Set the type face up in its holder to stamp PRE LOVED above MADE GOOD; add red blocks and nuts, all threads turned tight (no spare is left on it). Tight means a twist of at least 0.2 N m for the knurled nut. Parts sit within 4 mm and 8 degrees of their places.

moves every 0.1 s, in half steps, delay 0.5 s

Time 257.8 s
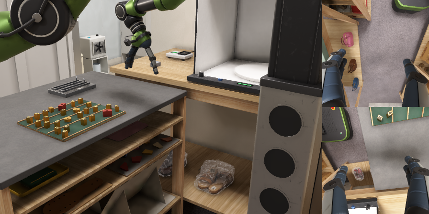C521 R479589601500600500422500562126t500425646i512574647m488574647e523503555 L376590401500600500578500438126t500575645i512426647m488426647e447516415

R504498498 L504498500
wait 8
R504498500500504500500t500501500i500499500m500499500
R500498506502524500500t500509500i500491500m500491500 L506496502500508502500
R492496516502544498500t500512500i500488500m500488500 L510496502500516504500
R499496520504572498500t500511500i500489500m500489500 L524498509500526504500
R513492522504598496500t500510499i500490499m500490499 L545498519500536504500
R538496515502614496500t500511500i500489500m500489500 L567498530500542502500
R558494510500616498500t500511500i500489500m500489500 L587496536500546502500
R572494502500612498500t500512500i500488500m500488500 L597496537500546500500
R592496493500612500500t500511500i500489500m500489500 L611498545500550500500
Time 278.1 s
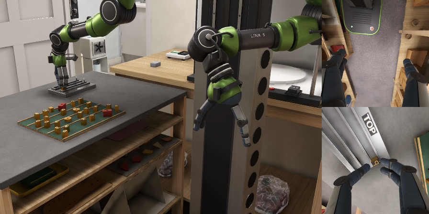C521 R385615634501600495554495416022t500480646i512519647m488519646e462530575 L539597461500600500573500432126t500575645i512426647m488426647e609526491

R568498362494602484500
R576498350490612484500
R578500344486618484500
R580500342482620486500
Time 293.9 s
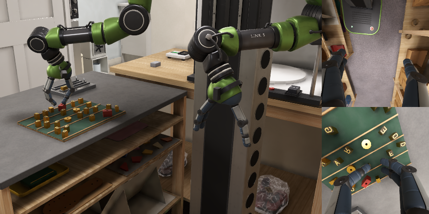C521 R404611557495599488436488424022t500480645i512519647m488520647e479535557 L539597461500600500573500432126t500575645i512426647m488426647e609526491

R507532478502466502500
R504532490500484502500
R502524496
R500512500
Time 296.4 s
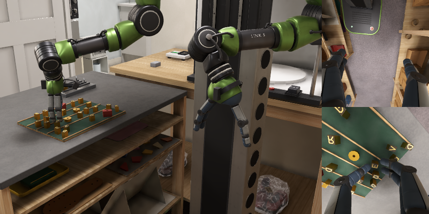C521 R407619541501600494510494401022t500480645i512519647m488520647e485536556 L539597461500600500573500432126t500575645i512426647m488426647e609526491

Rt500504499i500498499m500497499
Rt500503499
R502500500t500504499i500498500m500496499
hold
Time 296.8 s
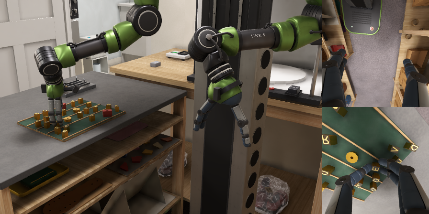C521 R407622541501600495510494401014t500484645i512514647m488515647e484535556 L539597461500600500573500432126t500575645i512426647m488426647e609526491

hold
R500490500498500500500
R500476502496500500500m500495498
R500458502494500500500
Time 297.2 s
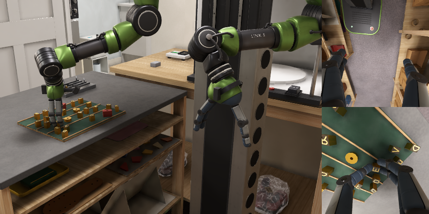C521 R407623541501600494510494401011t500486645i512512646m488515647e484535556 L539597461500600500573500432126t500575645i512426647m488426647e609526491

R502446506492504500500
R498440512492516500500
R497440522492532498500
R493454540492558498500
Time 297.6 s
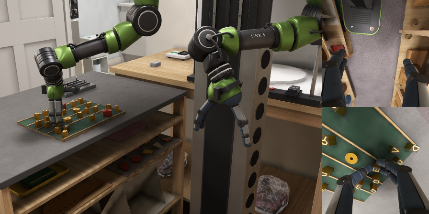C521 R407622541501600494510494401010t500486645i512511646m488516647e484536556 L539597461500600500573500432126t500575645i512426647m488426647e609526491

R490472556492582500500
R486488574490608500500
R484496584490628502500
R485498592492640504500
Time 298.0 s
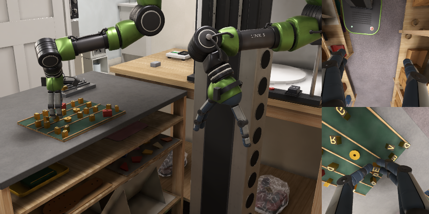C521 R407613542500599490505490401010t500486645i512511646m488515646e487536557 L539597461500600500573500432126t500575645i512426647m488426647e609526491

R485498594494644504500
R487498596494646504500
R485498594496646504500
R487500594498646502500
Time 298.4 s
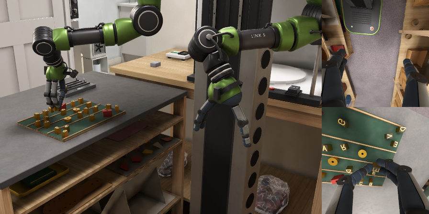C521 R404609553492599485449483416010t500486645i512511646m488515646e484535557 L539597461500600500573500432126t500575645i512426647m488426647e609526491

R485498594498644498500
R485498594496642492500
R485498594492640488500
R487498596486638488500
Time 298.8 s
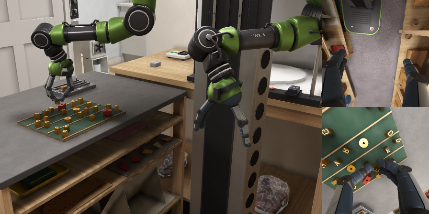C521 R402609567481598492406479473010t500486645i512511646m488515646e480535558 L539597461500600500573500432126t500575645i512426647m488426647e609526491

R489498596482636490500
R491498596478636493500
R493498596478634497500
R495498596478632501500
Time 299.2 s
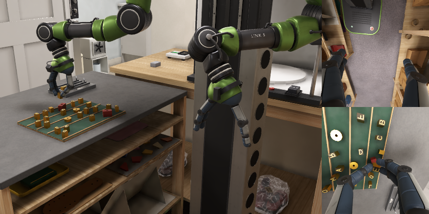C521 R399609584482598507417481553010t500486645i512511646m488515646e473534563 L539597461500600500573500432126t500575645i512426647m488426647e609526491

R497498596480632507500
R495498594482632510500
R495498594486632512500
R495498592490630514500
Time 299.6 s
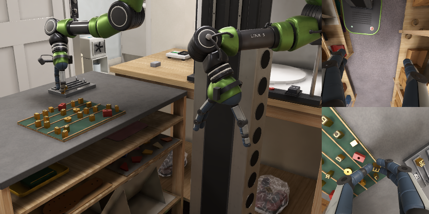C521 R396609600494600506480493598010t500486645i512511646m488515646e467532571 L539597461500600500573500432126t500575645i512426647m488426647e609526491

R497498592496630514500
R496498588500626512500
R496498582502618512500
R494498568504600510500
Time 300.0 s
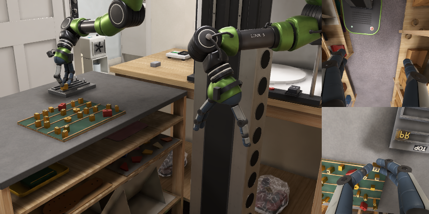C521 R395609616492600498554506584010t500486645i512511646m488515646e470532574 L539597462500600500573500432126t500575645i512426647m488426647e609526491

R495502554504580508500
R495510536504554504500
R499520520504532502500
R500524508
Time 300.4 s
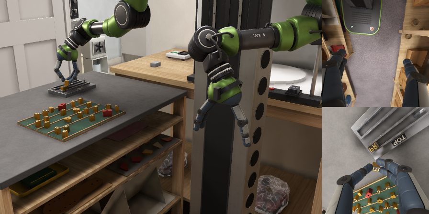C521 R394609634485599504598514516010t500486645i512511646m488515646e474533572 L539597461500600500573500432126t500575645i512426647m488426647e609526491

R502520502
R502512500
R502504500502500500500
hold
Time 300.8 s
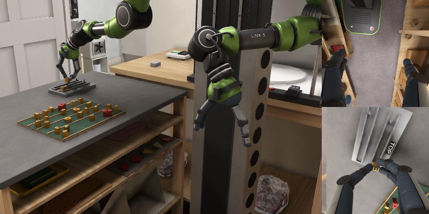C521 R393610641485598511596517480010t500486645i512511646m488515646e474534571 L539597461500600500573500432126t500575645i512426647m488426647e609526491

hold
hold
hold
hold
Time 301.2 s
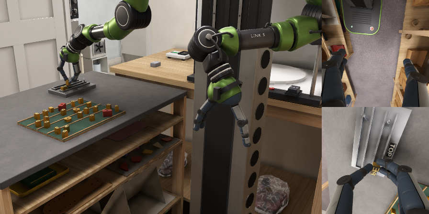C521 R393613642485598512596517476010t500486645i512511646m488515646e474533572 L539597461500600500573500432126t500575645i512426647m488426647e609526491

hold
hold
R502498498
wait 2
R500494498498498502500
R498492500496496504500
R498500500496496504500
R500512500
R502520500
R502518500
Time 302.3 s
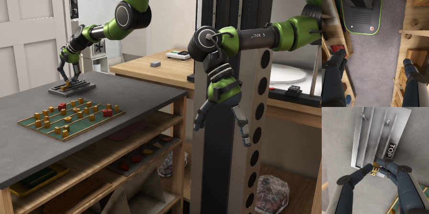C521 R393613642485598513596517476010t500486645i512511646m488515646e474534571 L539597461500600500573500432126t500575645i512426647m488426647e609526491

R504512498
R504508496
R506506496498500498500
R504506498496500494500
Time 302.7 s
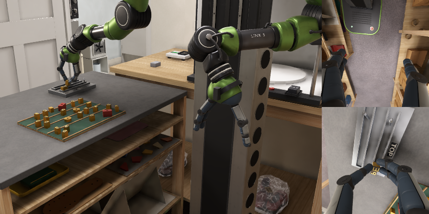C521 R392614642483598511596519478010t500486645i512511646m488515646e474533572 L539597461500600500573500432126t500575645i512426647m488426647e609526491

R498504500490500486500
R492506502485500478500
R490506504481500473500
R488506504481500473500
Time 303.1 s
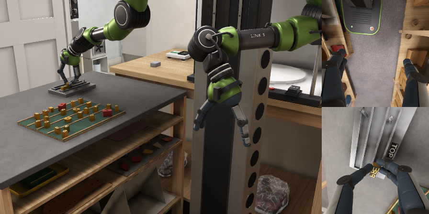C521 R393617641484598510596518478010t500486645i512511646m488515646e473533573 L539597461500600500573500432126t500575645i512426647m488426647e609526491

R492504502485500480500
R494504498492500488500
R498500498496500494500
hold
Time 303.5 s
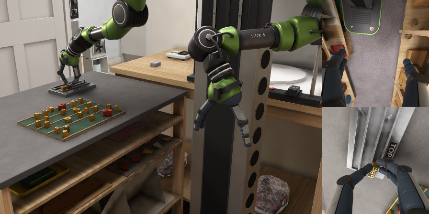C521 R392618642492600505597509477010t500486645i512511646m488515646e468531578 L539597461500600500573500432126t500575645i512426647m488426647e609526491

R502498498
hold
hold
Rt500501500m500497500
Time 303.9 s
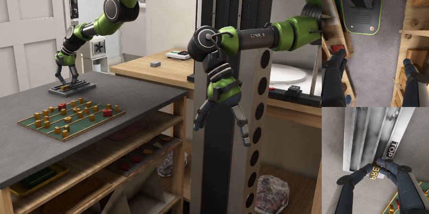C521 R391619642503600497597496477010t500486645i512511646m488515646e462528583 L539597462500600500573500432126t500575645i512426647m488426647e609526491

Rt500499500m500499500
Rt500498500i500502500m500501500
Rt500497500i500503500m500503500
Rt500496500i500505500m500504500
hold
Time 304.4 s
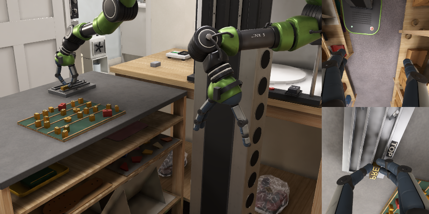C521 R391619642504600496597495477010t500486645i512511646m488515646e462528583 L539597462500600500573500432126t500575645i512426647m488426647e609526491

Ri500505501m500501500
Rt500499500
Rt500499500i500503501
Ri500502500
hold
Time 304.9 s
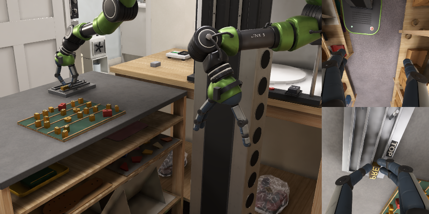C521 R391619642504600496597495477017t500482645i512514646m488519647e462528583 L539597461500600500573500432126t500575645i512426647m488426647e609526491

hold
R502488500
R502476500
R502462498500498500500
R504456496500496500500
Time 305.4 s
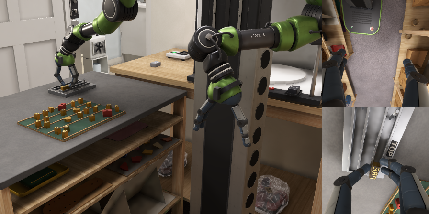C521 R391619642504600496597495477022t500480645i512519647m488519647e462528583 L539597462500600500573500432126t500575645i512426647m488426647e609526491

R512464484500488500500
R519478471500476500500
R535490449500456500500
R550496429502436500500
R565498404502414500500
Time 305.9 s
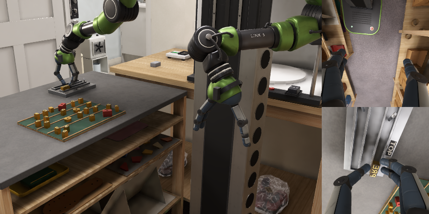C521 R391614642504600496597496478022t500480645i512519647m488519647e463529582 L539597462500600500573500432126t500575645i512426647m488426647e609526491

R575500388502400500500
R581500378502392498500
R583500376500388498500
R581498380500390500500
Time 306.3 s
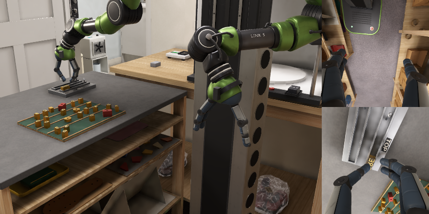C521 R394612636504600497600495494022t500480645i512519647m488519647e469532576 L539597462500600500573500432126t500575645i512426647m488426647e609526491

R577500386500396500500
R565504402500412500500
R554510422500430498500
R537522447500452498500
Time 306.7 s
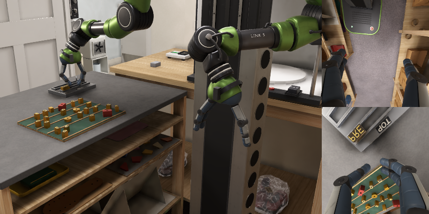C521 R407612618505600502587494549022t500480645i512519647m488519647e480535565 L539597461500600500573500432126t500575645i512426647m488426647e609526491

R523532469498470498500
R512532486498486500500
R504524496
R500514500
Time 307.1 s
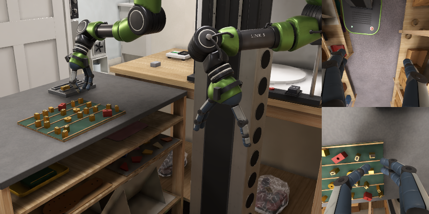C521 R419612600502600506546494588022t500480645i512519647m488519647e489536556 L539597461500600500573500432126t500575645i512426647m488426647e609526491

R500506500
hold
hold
hold
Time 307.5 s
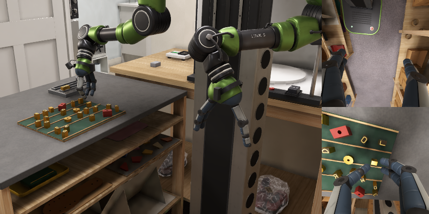C521 R423617594502600506530494595022t500480645i512519647m488519647e490535555 L539597461500600500573500432126t500575645i512426647m488426647e609526491

hold
hold
R500504500500498500500
R500510500502496500500
R500518502
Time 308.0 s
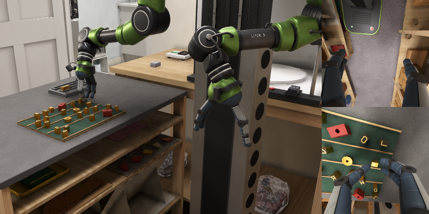C521 R423618594502600506530494595022t500480645i512519647m488519647e490535555 L539597461500600500573500432126t500575645i512426647m488426647e609526491

R500526500t500504500i500496500m500495500
R500526500i500495500
R500520500t500505500i500495500m500494500
R500512500t500502500i500498500m500499500
Rt500503499i500498499m500497499
Rt500504498i500498499m500496498
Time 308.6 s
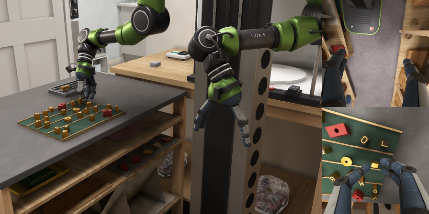C521 R423620594502600506528493596022t500480645i512519647m488519647e489536556 L539597461500600500573500432126t500575645i512426647m488426647e609526491

R502500500i500497499m500495498
hold
hold
R502488500
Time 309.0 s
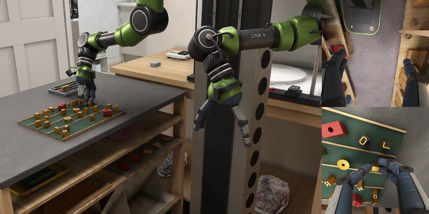C521 R422623594502600506528493596014t500484645i512514647m488515647e489536556 L539597461500600500573500432126t500575645i512426647m488426647e609526491

R502476500t500503500
R500458502
R498446504498502500500
R492438514498512500500
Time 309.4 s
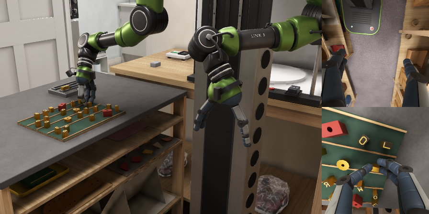C521 R423623594502600506528493596011t500485645i512511646m488515647e489536556 L539597461500600500573500432126t500575645i512426647m488426647e609526491

R485438528496526502500
R471452555494546504500
R460468577492566508500
R447486601492586512500
